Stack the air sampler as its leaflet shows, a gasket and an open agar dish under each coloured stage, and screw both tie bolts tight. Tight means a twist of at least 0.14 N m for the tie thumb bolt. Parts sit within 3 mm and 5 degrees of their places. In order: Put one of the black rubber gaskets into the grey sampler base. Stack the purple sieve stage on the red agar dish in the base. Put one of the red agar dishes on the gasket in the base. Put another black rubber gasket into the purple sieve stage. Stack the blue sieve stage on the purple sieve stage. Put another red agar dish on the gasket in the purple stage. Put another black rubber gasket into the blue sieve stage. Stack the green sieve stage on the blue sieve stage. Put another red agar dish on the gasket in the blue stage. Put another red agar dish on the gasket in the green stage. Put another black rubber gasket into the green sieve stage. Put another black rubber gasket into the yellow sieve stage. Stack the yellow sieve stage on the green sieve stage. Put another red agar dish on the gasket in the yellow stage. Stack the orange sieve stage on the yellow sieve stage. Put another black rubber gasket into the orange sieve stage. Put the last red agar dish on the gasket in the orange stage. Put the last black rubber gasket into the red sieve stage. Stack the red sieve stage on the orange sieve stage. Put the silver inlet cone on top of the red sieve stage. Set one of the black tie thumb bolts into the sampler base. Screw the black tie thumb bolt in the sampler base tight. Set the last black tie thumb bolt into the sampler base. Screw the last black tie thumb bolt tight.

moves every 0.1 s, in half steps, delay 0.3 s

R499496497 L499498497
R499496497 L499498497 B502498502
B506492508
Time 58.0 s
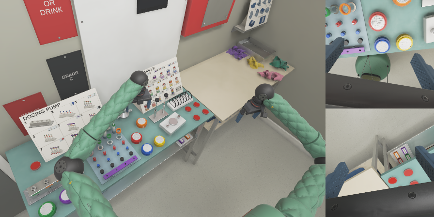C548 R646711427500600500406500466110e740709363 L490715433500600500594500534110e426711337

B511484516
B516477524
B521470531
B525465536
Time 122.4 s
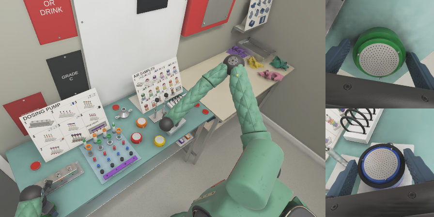C548 R553762466535555576591500459075e619653475 L391785316500600500591500458082e438709200

hold
hold
hold
hold
hold
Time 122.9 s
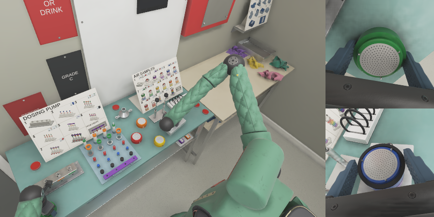C548 R553762466535555576591500459081e619653475 L391785316500600500591500458075e438709200

R503484499e494490495 L504486502
R502468501 L509472505
R502452501494494503500 L518452514
R504442502486486506482 L530436525
R508434506480480508500e586468495 L542424536e484492526
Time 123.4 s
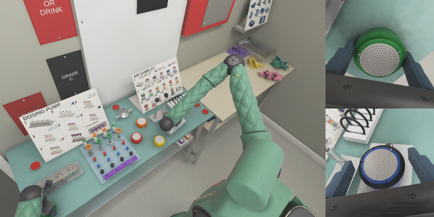C548 R553761466535555576591499459088e619652474 L391785316500600500591500458075e438709200

R511430513477478509500e602472495 L548422541
R515432519476476508500e619496501 L554420548500502500500
R518440525474476507500e628536510 L557432550
R525446531475476505500e625546507 L562440555
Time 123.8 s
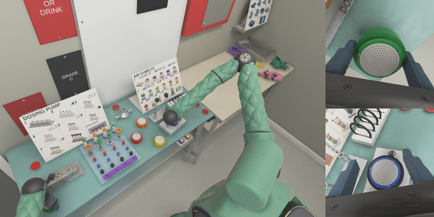C548 R553750466528561574594499465072e635645473 L396775320500600500591500458075e437707201

R531452536475476505500e621540498 L566444559
R534462538476476503500e611558499 L568454560500502500500
R539468543477474501500e605570498 L571462562
R543476547477474501500e595558491 L574470566
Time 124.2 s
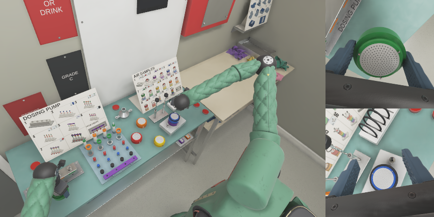C548 R556736471512576564599499483070e665649474 L408759331500600500591500458075e433706208

R545480548478474500500 L576478567500502500500
R546486551479472498500 L576486567
R548490555481470497500 L578490568501502498500
R551494558484468496500 L576492567
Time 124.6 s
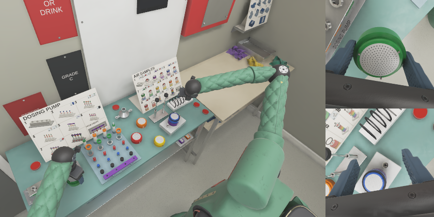C548 R564728481498588548600500505070e690661472 L425750346499600500590501457075e427705220

R554496560487468495500e549532483 L576494567
R555498558488468496500e540528485 L574494566500502500500
R554504560488466496500e533530488 L578494568
R552516556489468494500e522528493 L574494566500502500500
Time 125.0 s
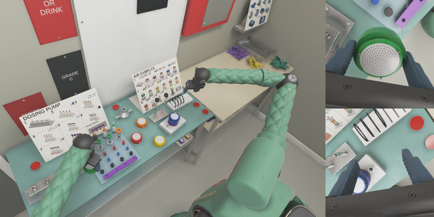C548 R575726494491594533596500528070e706672467 L441748362500600500590500456075e421707238

R550526555490468493500e513526498 L574494566
R547540552490468493500e504518500 L574494566
R544554545489466492500 L576494567501502498500
R534566534491466491500 L575494564e504498608
